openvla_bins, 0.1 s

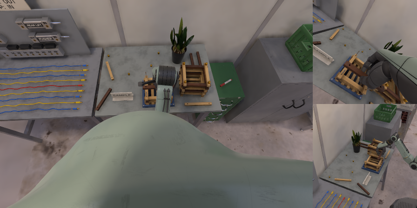R 6 -98 788, -1 48 87, -6 -87 48, 13, tips 21 43 148, 29 75 148, 4 75 147, -14 49 80. Base. Camera 878, 0 -44 -90

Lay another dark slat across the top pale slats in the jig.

128 128 128 128 128 128 0 128 128 128 128 128 128 128 128 128 128 128 128 126 128 128
